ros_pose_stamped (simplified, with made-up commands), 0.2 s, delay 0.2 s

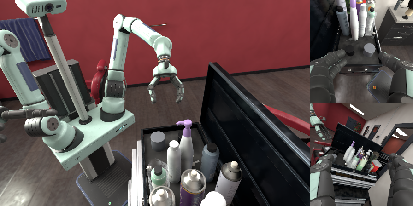R 396 -265 1387, 80 60 -7, 57 -71 41, 152, tips 0 -92 177, 15 90 178, -15 90 178. L 514 222 1246, 51 -54 -67, -65 -75 11, 93, tips 0 61 177, 15 -55 178, -15 -55 178. Camera 926 -263 1682, -58 57 -58, 73 68 -7
right_pose: {position: {x: 0.3955, y: -0.2652, z: 1.3870}, orientation: {x: -0.630, y: -0.372, z: -0.678, w: 0.077}}
right_gripper: {position: 0.1523}
right_thumb: {thumb_x: 0.0000, thumb_y: -0.0918, thumb_z: 0.1767}
right_index: {index_x: 0.0152, index_y: 0.0901, index_z: 0.1782}
right_middle: {middle_x: -0.0152, middle_y: 0.0901, middle_z: 0.1782}
left_pose: {position: {x: 0.5142, y: 0.2220, z: 1.2457}, orientation: {x: 0.864, y: -0.301, z: 0.358, w: 0.188}}
left_gripper: {position: 0.0934}
left_thumb: {thumb_x: 0.0000, thumb_y: 0.0607, thumb_z: 0.1767}
left_index: {index_x: 0.0152, index_y: -0.0551, index_z: 0.1784}
left_middle: {middle_x: -0.0152, middle_y: -0.0551, middle_z: 0.1784}

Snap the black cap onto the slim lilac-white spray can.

right_pose: {position: {x: 0.3955, y: -0.2652, z: 1.3871}, orientation: {x: -0.630, y: -0.372, z: -0.678, w: 0.078}}
left_pose: {position: {x: 0.5856, y: 0.2188, z: 1.1775}, orientation: {x: 0.858, y: -0.324, z: 0.364, w: 0.161}}
left_gripper: {position: 0.0936}
left_thumb: {thumb_x: 0.0000, thumb_y: 0.0591, thumb_z: 0.1772}
left_index: {index_x: 0.0152, index_y: -0.0570, index_z: 0.1783}
left_middle: {middle_x: -0.0152, middle_y: -0.0570, middle_z: 0.1783}
